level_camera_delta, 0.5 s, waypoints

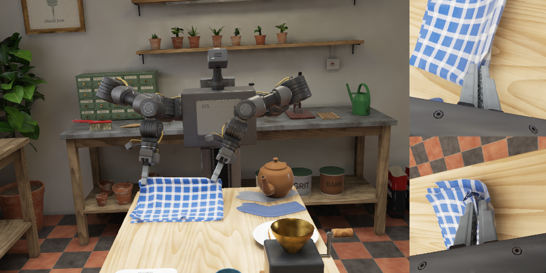R -260 551 1551, -17 91 -38, -1 38 93, 5. L 10 548 1544, -45 84 -30, -5 31 95, 3. Camera 1501, -1 24 97, 100 5 0

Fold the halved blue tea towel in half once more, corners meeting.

R500557551509500498495 L503557550508501498501
